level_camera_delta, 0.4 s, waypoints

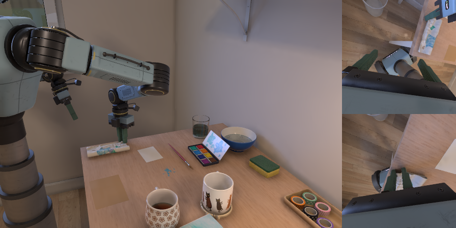R -217 563 1024, 2 100 -8, 84 -6 -54, 16. L -442 471 1082, 38 91 -16, 38 -31 -87, 110. Camera 577, 0 39 92, 100 0 0

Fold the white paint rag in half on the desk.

R506501496499500501485 L500500500
